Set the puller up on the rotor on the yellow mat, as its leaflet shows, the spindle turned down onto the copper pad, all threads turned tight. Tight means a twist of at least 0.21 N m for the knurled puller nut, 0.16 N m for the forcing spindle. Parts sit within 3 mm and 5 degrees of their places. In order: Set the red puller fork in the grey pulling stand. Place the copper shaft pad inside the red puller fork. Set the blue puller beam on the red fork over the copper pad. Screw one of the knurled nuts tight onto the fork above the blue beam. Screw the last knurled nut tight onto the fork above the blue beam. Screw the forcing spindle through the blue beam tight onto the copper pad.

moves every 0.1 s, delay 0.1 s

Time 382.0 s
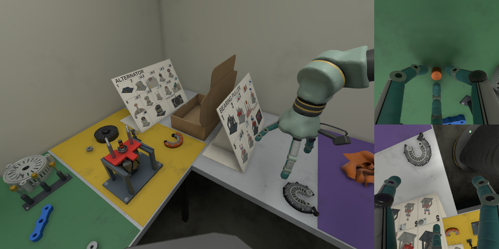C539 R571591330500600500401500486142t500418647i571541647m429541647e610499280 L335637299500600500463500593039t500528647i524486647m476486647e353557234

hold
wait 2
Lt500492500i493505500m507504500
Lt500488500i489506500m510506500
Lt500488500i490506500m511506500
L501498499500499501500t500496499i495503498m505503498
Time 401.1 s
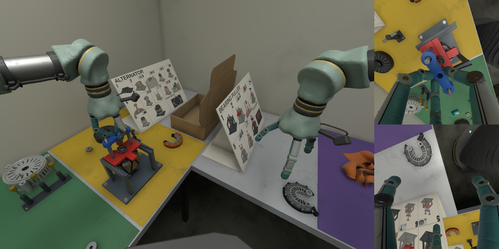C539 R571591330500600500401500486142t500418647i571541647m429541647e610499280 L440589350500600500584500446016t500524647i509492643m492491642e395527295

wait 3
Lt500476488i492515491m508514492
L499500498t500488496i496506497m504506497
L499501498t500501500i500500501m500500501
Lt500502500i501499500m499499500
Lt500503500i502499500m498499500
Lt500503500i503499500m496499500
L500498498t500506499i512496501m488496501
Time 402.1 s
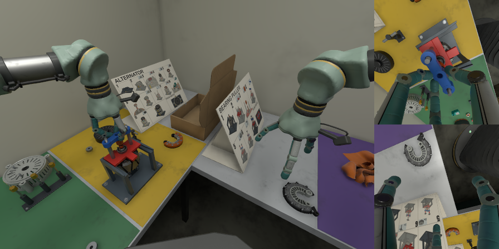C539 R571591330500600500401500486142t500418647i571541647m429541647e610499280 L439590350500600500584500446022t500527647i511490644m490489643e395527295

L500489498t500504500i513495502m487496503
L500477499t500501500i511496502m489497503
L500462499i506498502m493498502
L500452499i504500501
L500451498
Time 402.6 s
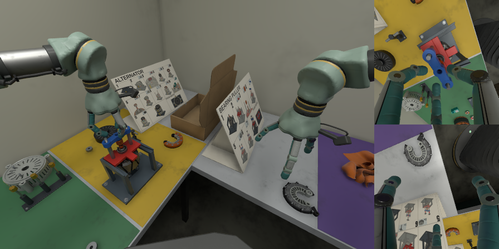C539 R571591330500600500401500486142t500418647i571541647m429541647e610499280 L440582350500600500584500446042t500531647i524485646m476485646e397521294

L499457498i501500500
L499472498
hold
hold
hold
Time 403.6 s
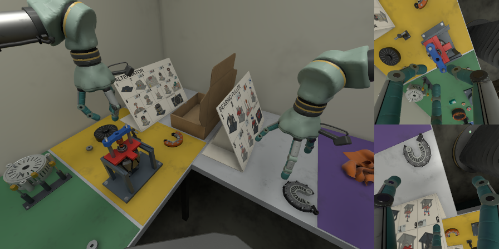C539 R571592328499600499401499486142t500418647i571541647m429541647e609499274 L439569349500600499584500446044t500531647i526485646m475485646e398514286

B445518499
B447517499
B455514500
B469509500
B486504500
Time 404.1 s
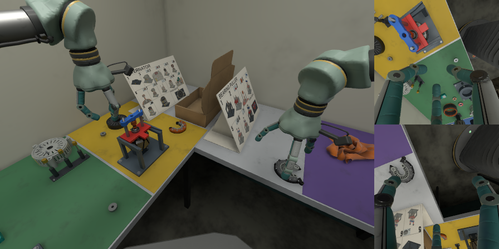C538 R571590331500600501401500486142t500418647i571541647m429541647e610500282 L440568351500600501584500446044t500531647i526485646m475485646e400515294

hold
hold
hold
hold
hold
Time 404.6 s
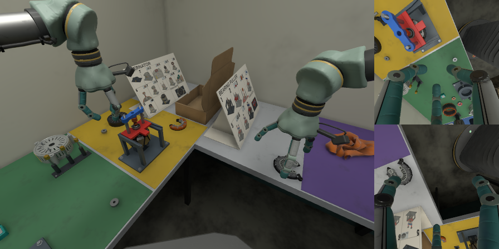C539 R571591330500600499401499486142t500418647i571541647m429541647e610499278 L440569350500600499584500446044t500531647i526485646m475485646e399515290

hold
hold
hold
hold
hold
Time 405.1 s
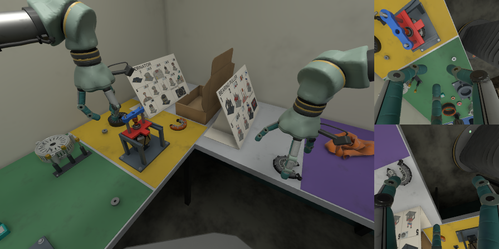C539 R571591330500600500401500486142t500418647i571541647m429541647e610499280 L440569350500600500584500446044t500531647i526485646m475485646e399515292

hold
L498512486500488500500
L498527475500475500500
L497541465500459500500e467536495
L496543463500450499500
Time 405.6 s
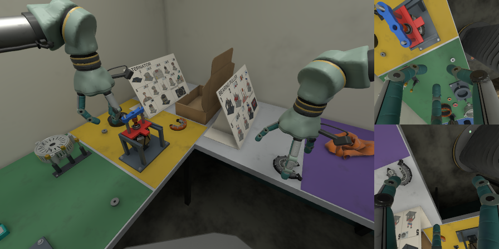C539 R571591330499600500401500486142t500418647i571541647m429541647e610499280 L439574346500600500592500461044t500531647i526485646m475485646e393520291

L495543462500442499500
L496542463500439500500
L497540464500437500500
L498540465500437500500
R500499499 L498541467500436499500
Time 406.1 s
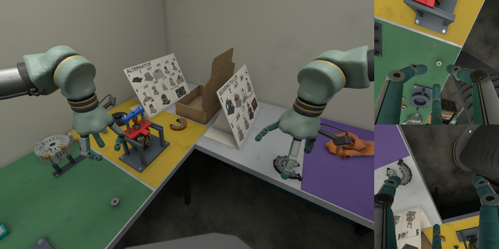C539 R571591330500600500401500486142t500418647i571541647m429541647e610499280 L438593331500600500590500543044t500531647i526485646m475485646e381536287

L497545468499437499500
L497549472499440499500
L498552477500445500500
L499546484500456500500
L500537490500469500500
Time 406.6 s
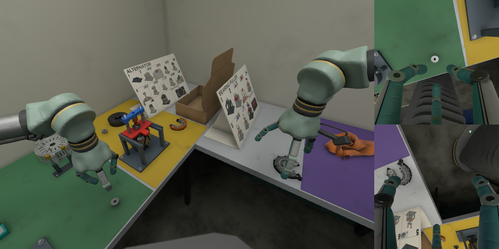C539 R571591330500600500401500486142t500418647i571541647m429541647e610499280 L437614319500600500524500597044t500531647i526485646m475485646e375553284

L500522495500483500500
hold
hold
hold
L500514500500500500500
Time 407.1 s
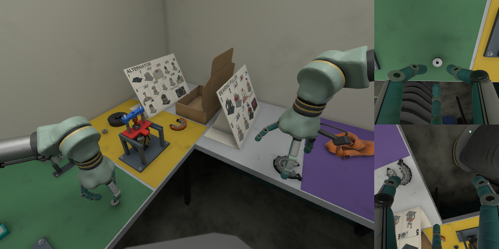C539 R571591330500600500401500486142t500418647i571541647m429541647e610499280 L437621317500600500503500600044t500531647i526485646m475485646e375558284

L500529501
L500539501
L500536501
L500528500
L500520499
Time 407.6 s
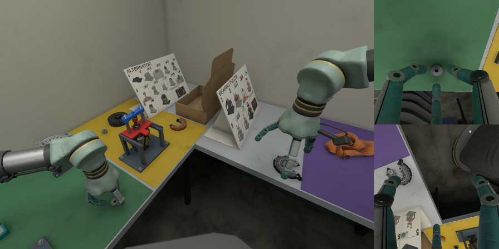C539 R571591330500600500401500486142t500418647i571541647m429541647e610499280 L437635318500600500503500600044t500531647i526485646m475485646e376566284

L500511498
hold
hold
hold
Lt500495499i497502500m503502500
Lt500487499i490506500m509506500
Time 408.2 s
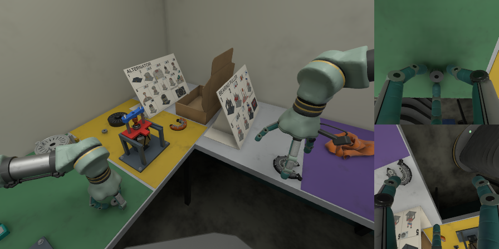C539 R571591330500600500401500486142t500418647i571541647m429541647e610499280 L437638318500600500503500600042t500529647i525485646m475485646e376568284

Lt500488500i490506500m509506500
Li493504500m507504500
Lt500498499i495503498m505502498
Lt500493496i490506494m510505495
Lt500488493i484509490m515509491
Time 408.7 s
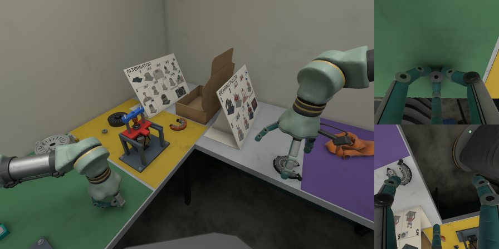C539 R571591330500600500401500486142t500418647i571541647m429541647e610499280 L437638318500600500503500600023t500519646i517491646m483490646e376568284

L500498499t500489494i485508491
L500492499i486508492
L500483499i486508493m514508493
L499468499t500493498i491505496m509505496
L500455499
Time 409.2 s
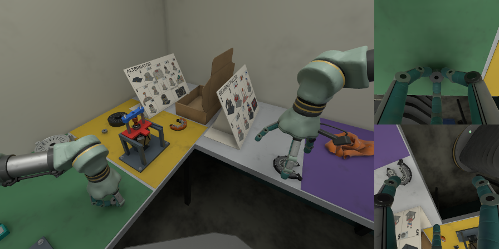C539 R571591330500600500401500486142t500418647i571541647m429541647e610499280 L437634318500600500503500600022t500519645i517491646m483491646e376565284

L500443499t500493497
L500437499
L500434499
L500434499t500492496i490505495m510506495
L500441499
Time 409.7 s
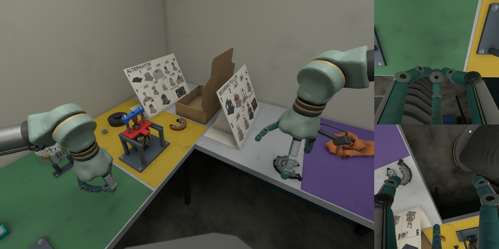C539 R571591330500600500401500486142t500418647i571541647m429541647e610499280 L437608318500600501503499600022t500519646i517491646m483491646e375550284

L500452499t500493497m509505496
L500470499
L500485499
hold
hold
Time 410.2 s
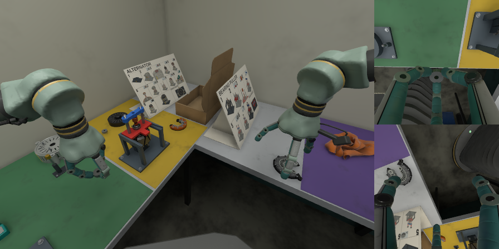C539 R571591330500600500401500486142t500418647i571541647m429541647e610499280 L437595318500600500503500600022t500519646i517491646m483491646e376542283

hold
B502499498
B510497492
B521493483
B533489473
B542485466
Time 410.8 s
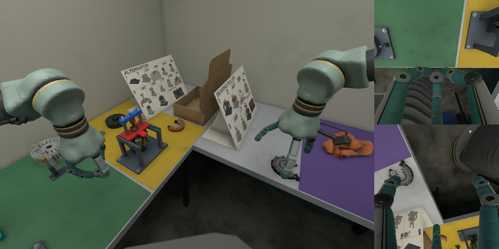C538 R571590331500600501401500486142t500418647i571541647m429541647e611500284 L437595319500600501503499600022t500519646i517491646m483491646e378543289

B549483460
B552481457
B553480456
Li491505496m509506495 B551481458
B546483462
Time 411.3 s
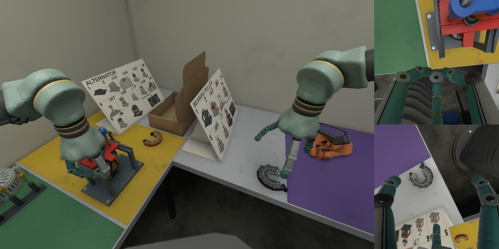C539 R571591330500600500401500486142t500418647i571541647m429541647e611499280 L437596318500600500503500600022t500519646i517491646m483491646e378542287

B539486468
B530490475
B519494484
hold
hold
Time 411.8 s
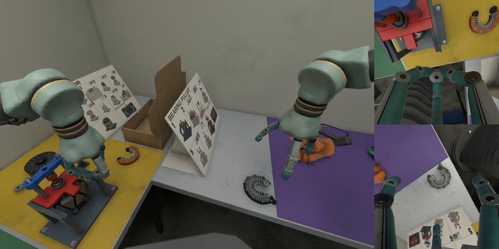C539 R571591329499600500401499486142t500418647i571541647m429541647e610499278 L437596317500600500503500600022t500519646i517491646m483491646e375542281

hold
hold
hold
hold
hold
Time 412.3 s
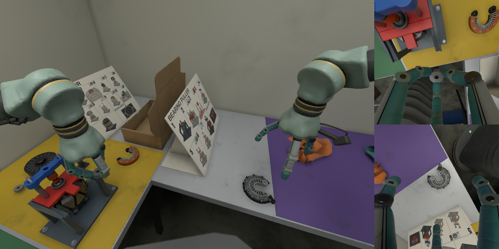C539 R571591330500600500401500486142t500418647i571541647m429541647e610500281 L437595318500600500503500600022t500519646i517491646m483491646e376542284

hold
hold
hold
hold
hold
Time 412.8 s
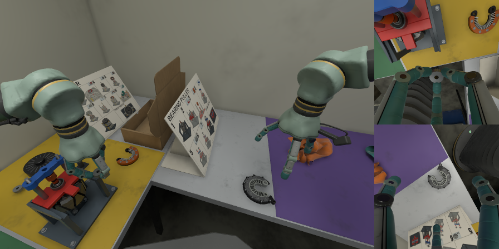C539 R571591330500600500401500486142t500418647i571541647m429541647e610500280 L437595318500600500503500600022t500519646i517491646m483491646e376542283

L497486498500486500500
L493472496500471500500i492506496
L486463493500455500500
L480465491500448500500t500492497i491506495m510505495
L475472490500443500500t500491496i489507494m512506494
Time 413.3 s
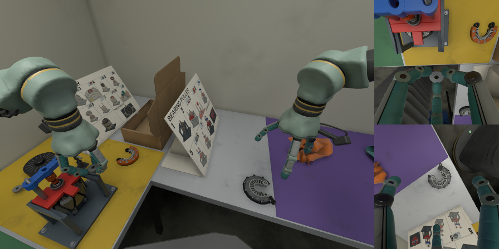C539 R571591330500600500401500486142t500418647i571541647m429541647e610499280 L434587317500600500469500595022t500519646i517491646m483491645e374539280

L472477490500442500500t500489495i487508493m513507493
L471483489500441500500i486508493m513508493
L470486489500441500500i486507493
L470488488500441500500
L469489488500441500500
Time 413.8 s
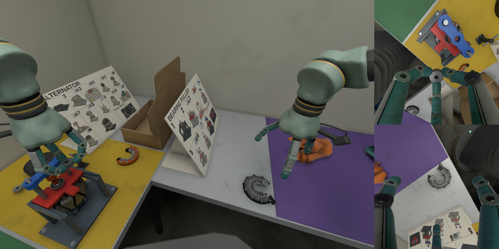C539 R571591330500600500401500486142t500418647i571541647m429541647e610500280 L422579313500600500407500538022t500519646i517491646m484491645e367539271

L468490487500441500500
L466492487500442500500
L464496486499445500500
L464501486499450500500
L472509489500464500500
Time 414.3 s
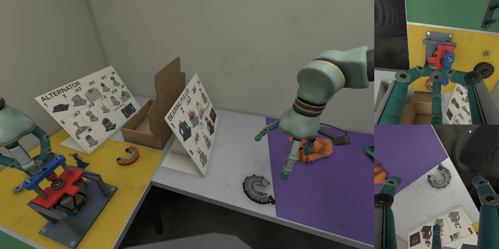C539 R571591330500600500401500486142t500418647i571541647m429541647e610500280 L408576308500600500411500455022t500519646i517491646m483491645e361542259

L483515493500479500500
L494514497500491500500t500493497i491505496m508506496
L499507498
hold
hold
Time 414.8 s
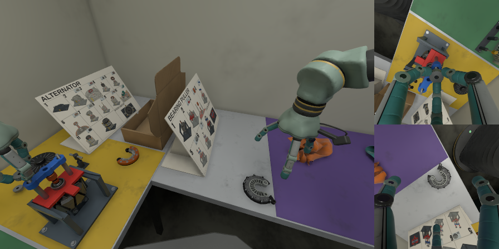C539 R571591330500600500401500486142t500418647i571541647m429541647e610500280 L402581306501600500426500432022t500519646i517491646m483491645e359546255

hold
hold
hold
L501499499
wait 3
L501499500
hold
L501501501500500501500
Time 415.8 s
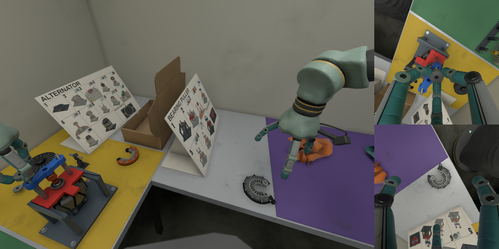C539 R571591330500600500401500486142t500418647i571541647m429541647e610500280 L402581306500600500426500433022t500519646i517491646m483491645e359546256

L501502501
L501503500
L501503499
L500504499
L500504499
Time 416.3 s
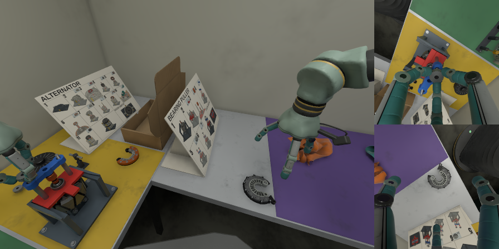C539 R571591330500600500401500486142t500418647i571541647m429541647e610499280 L402583307500600500426500433022t500519646i517491646m483491645e359546256

L500504499
L501504499
L501504499i491504496
hold
L500501500t500491496i490504496
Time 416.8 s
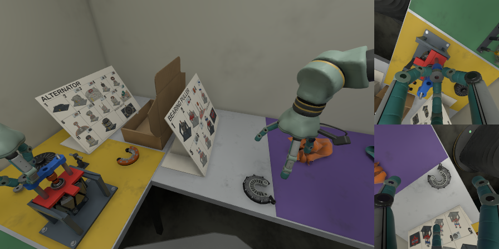C539 R571591330500600500401500486142t500418647i571541647m429541647e610500281 L402585307500600500426500433022t500519646i517491646m483491645e359548256

Lt500490495i489506495m510507495
Lt500488495i487507494m512508494
L501499499i486507493
Lt500488495
L501499500
L500499500
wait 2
L500499500501523500500t500489495i487507494
L500499500501545500500i488506494m511507494
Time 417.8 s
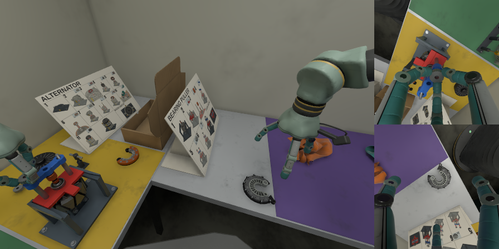C539 R571591330500600500401500486142t500418647i571541647m429541647e610500281 L402584307500600500426500433022t500519646i517492646m483492645e359547256

L500499500501564500500t500490496i489506495m510506495
L500500500500568500500i490506495
L500500500500570501500t500491496m509505496
L499499501500570501500
L499499500501570500500
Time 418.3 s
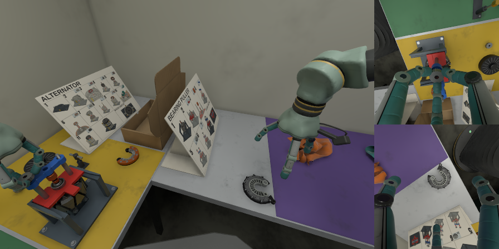C538 R571591330500600500401500486142t500418647i571541647m429541647e610500281 L402585307500600500401500517022t500519646i517491646m483492645e359544255

L499500500500569500500
L500500500501569500500
L500500500501569501500
L500499500501570500500i490507495
L500499500500570501500
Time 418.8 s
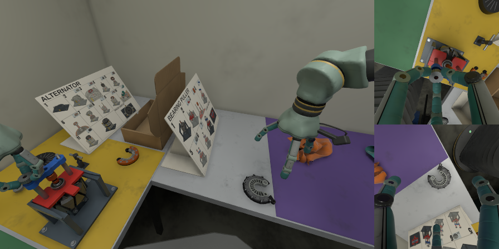C539 R571591330500600500401500486142t500418647i571541647m429541647e610500281 L402585307500600501463499593022t500518645i517490646m483491646e358541253

L500500500500570501500
L500500500501569501500i491508495
L500500500501569500500
L500499500500569500500
L500499500500569500500
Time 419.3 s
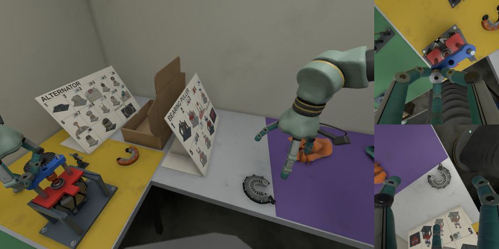C539 R571591330500600500401500486142t500418647i571541647m429541647e610500281 L402585307500600501560499580022t500518645i516490646m482491646e359539252

L500500500500569500500e502491500
L499500500501569500500i492508496m511505495
L500499500501569500500
L500500500501569501500
L500500500501570501500
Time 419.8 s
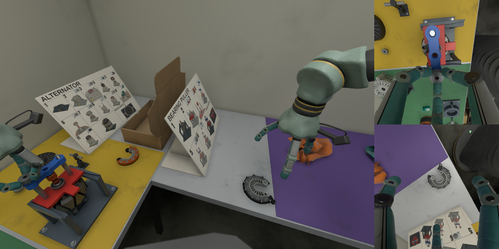C538 R571591330500600500401500486142t500418647i571541647m429541647e610500281 L402585307501600500600499492022t500519645i516491646m482492646e359536251

L499500500500570501500
L499499500500569500500
L499500500500569500500
L500500500501565500500
L500500500501547500500
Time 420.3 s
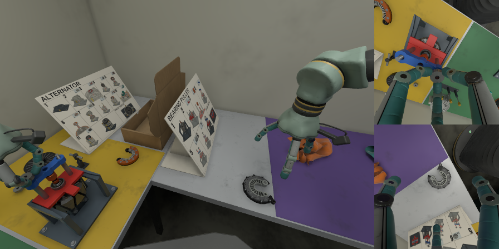C539 R571591330500600500401500486142t500418647i571541647m429541647e610500281 L402585307501600500545499411022t500520646i517492646m483492645e359534251

L500499500500525500500
hold
hold
Li491505496m509504496
L500499499
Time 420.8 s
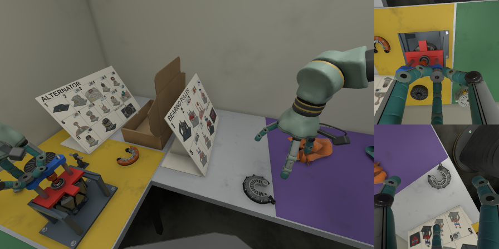C539 R571591330500600500401500486142t500418647i571541647m429541647e610500281 L402585307501600499515499401022t500520646i517492646m483492645e360533251

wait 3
Lt500492497i493504497m508504497
L500500500501499500500t500497499i497502499m503502499
L500500500501494500500t500501500i501500500m499500500
L500500500500486500500t500502500i502499500m499499500
L500500500500468500500m499499500
L500500499499451500500
L500499499500439500500
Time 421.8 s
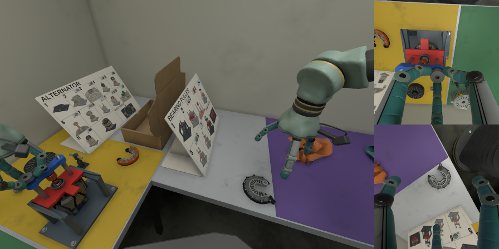C539 R571591330500600500401500486142t500418647i571541647m429541647e610500281 L402585307501600500537500407027t500523646i519491646m482491646e359534251

L500498498500435500500
L500498499500434500500
L500499499500433499500
L501499499500433499500t500498499
L501499499500433500500
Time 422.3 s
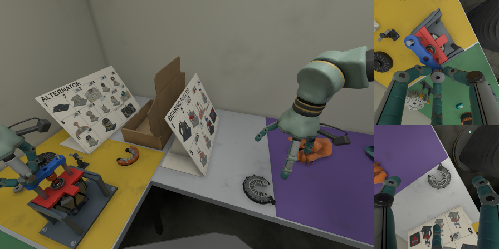C539 R571591330500600500401500486142t500418647i571541647m429541647e610500281 L402585307501600500597499477028t500523646i519491646m481490646e359537251

L501499498500434500500t500499499
L501499499500434500500m501501499
L500499499500434500500m501501499e499504501
L500498499500433500500t500500501m501502499
L501499499500433500500
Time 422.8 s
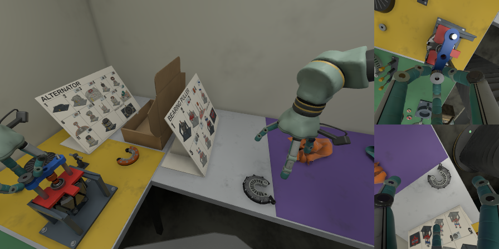C539 R571591330500600500401500486142t500418647i571541647m429541647e610500281 L402585307501600501573499568027t500522645i519491646m480489646e359539252

L501499499500433499500
L501499500500434499500m502503499
L500499499500434499500
L500499499500434500500
L500499499500434500500
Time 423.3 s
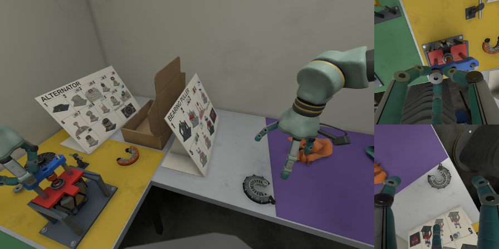C539 R571591330500600500401500486142t500418647i571541647m429541647e610500281 L402585307501600501484499599027t500522646i520491646m480491645e358543253

L501499499500433500500m502502499
L501498499500433500500
L501498499500433500500m502501499
L500499499500434500500
L500499499500434499500i498500499
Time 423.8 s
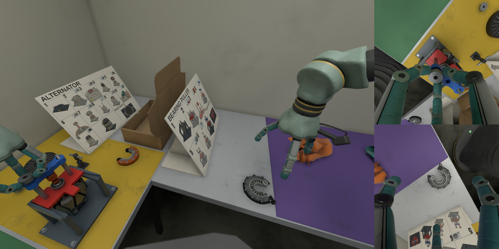C539 R571591330500600500401500486142t500418647i571541647m429541647e610500281 L402585307499600501409499541027t500522646i521491646m482492645e359546255

L500499499500434499500
L500499499500434499500m501500500e501505504
L500499499500434499500i497500499m500499500
L500499499500433500500
L500499499500433500500
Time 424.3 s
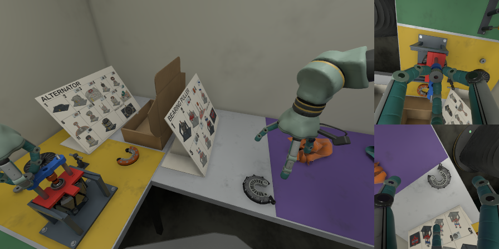C539 R571591330500600500401500486142t500418647i571541647m429541647e610500281 L402585307500600501415500447027t500522646i520491646m482491645e359549256

L501499500500433499500i497500500m499500501
L500499500500437499500
L500499499500456499500
L500499499500477500500t500499499
hold
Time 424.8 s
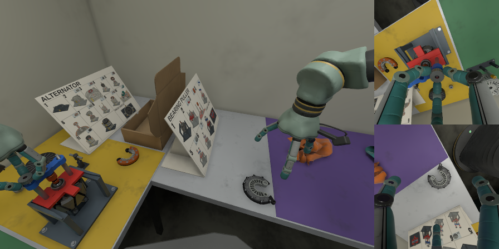C539 R571591330500600500401500486142t500418647i571541647m429541647e610500281 L402585307500600500485500401027t500522646i519490646m481491646e359552257

L501499499500499500500i498501499
hold
Lt500501501i499499500m503500501
hold
L500498499500501500500i500499500m504501500
L500498498500506500500t500497499i497502499m502501499
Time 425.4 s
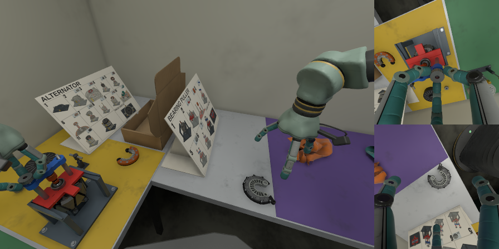C539 R571591330500600500401500486142t500418647i571541647m429541647e610500281 L402585307500600500488500401027t500524647i518489646m483490647e359552257

L500498498500514500500t500495498i494503498m504502497
L501499498500533500500
L501499498500551500500i494504497m505503497
L500498498500565500500t500496498i494506496m506503497
L500498498500569500500t500495498i494507496m507503497
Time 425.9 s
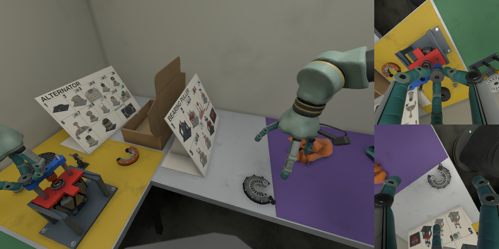C539 R571591330500600500401500486142t500418647i571541647m429541647e610500280 L402585307500600500449500414024t500521646i516489646m484491645e359550256

L500498498500570500500t500495498i493508496m508503497
L500498498501570500500t500494498i491508495m510504496
L499498499501571500500t500493497i490509494m511505495
L499498499501571500500
L499498499500570500500
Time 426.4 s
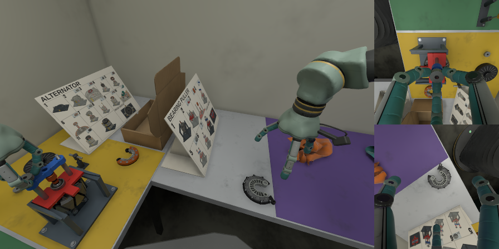C539 R571591330500600500401500486142t500418647i571541647m429541647e610500280 L402585306500600500400500501023t500520645i516489646m484491646e358546255

L499498499500570500500
L499498499501570500500t500494498m511504495
L499498499501571500500
L499499499501571500500
L499498500501570500500
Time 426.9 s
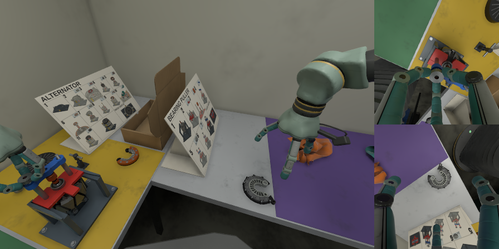C539 R571591330500600500401500486142t500418647i571541647m429541647e610500281 L402585306501600500450501587023t500520646i516489646m484491646e358543253

L499498500501570500500
L499498500501570500500
L499498500501571500500
L500499500501571500500
L500498501501571500500
